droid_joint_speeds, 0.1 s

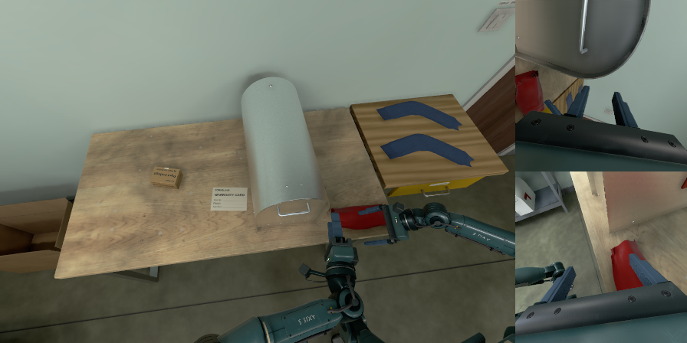R joints 86 75 -94 114 -64 43 -43, 454 -207 898, 29 69 -67, 92 -39 1, 98. L joints 116 24 -106 126 22 -67 17, 483 -42 1075, 87 -44 -20, 20 -4 98, 42. Torso joints 305. Base. Camera 372 222 1728, 46 -17 -87, -37 -93 -1

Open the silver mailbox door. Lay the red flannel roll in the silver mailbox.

[-0.17, -0.12, 0.10, -0.64, 0.41, 0.22, -0.66, 0.11, -0.28, 0.61, -0.37, 0.01, -0.66, 0.51, 0.01, 0.62, 0.001, 0.000, 0.000, 0.00]
